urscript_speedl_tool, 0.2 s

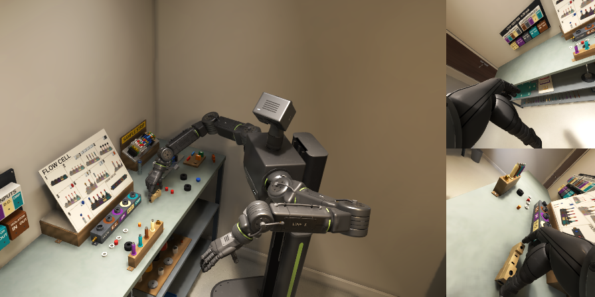R -247 1154 1529, 0 100 0, -49 0 -87, 60, tips 12 -10 103, 13 88 104, 5 36 62, -8 34 55, -18 33 50. L 60 842 797, 0 100 0, 98 0 21, 81, tips 13 10 103, 18 -89 104, 3 -90 105, -11 -90 102, -24 -88 86. Base. Camera 1193, 4 49 87, 100 -8 0

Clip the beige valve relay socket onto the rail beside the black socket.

speedl(in_tool([-0.004, 0.000, 0.013, 0.00, 0.00, 0.00]), a=5) # right
rq_move(100) # right
set_thumb([0.000, 0.047, 0.005]) # right
set_index([0.001, -0.031, 0.005]) # right
set_middle([0.000, 0.000, 0.000]) # right
set_ring([0.000, 0.000, 0.000]) # right
set_little([0.000, 0.000, 0.000]) # right
speedl(in_tool([0.000, 0.000, 0.000, 0.00, 0.00, 0.00]), a=5) # left
rq_move(0) # left
set_thumb([0.000, 0.000, 0.000]) # left
set_index([0.000, 0.000, 0.000]) # left
set_middle([0.000, 0.000, 0.000]) # left
set_ring([0.000, 0.000, 0.000]) # left
set_little([0.000, 0.000, 0.000]) # left
set_base([0.000, 0.000, 0.00])
